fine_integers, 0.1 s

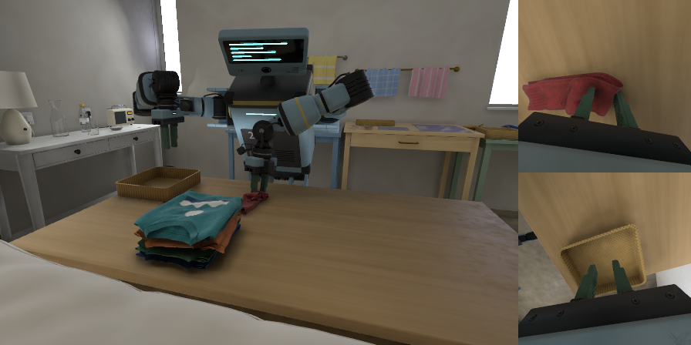R 517 -244 174, 0 -1 -100, 100 -10 0, 28. L 482 62 19, 14 -6 -99, -89 42 -15, 35. Base. Camera 1383 343 354, -92 -28 -27, -29 96 0
51657,-24443,17382,23210,21060,-72,2827,48177,6184,1864,-16332,25775,-1970,3508,0,0,0

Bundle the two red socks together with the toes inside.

51678,-24426,17359,23211,21060,-72,2827,48334,6022,1764,-16334,25787,-1948,3124,3,2,0
